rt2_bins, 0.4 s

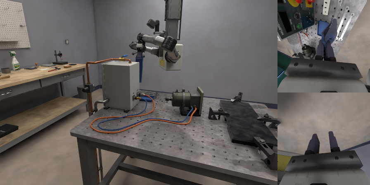R 321 -117 174, 0 0 -100, 55 -83 0, 30. L 400 321 280, 20 31 -93, -48 -79 -37, 6. Base. Camera 637 1840 443, -14 -94 -31, -99 15 0

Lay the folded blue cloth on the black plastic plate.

0 128 128 128 128 128 128 173 128 128 128 128 128 128 254 44 175 128
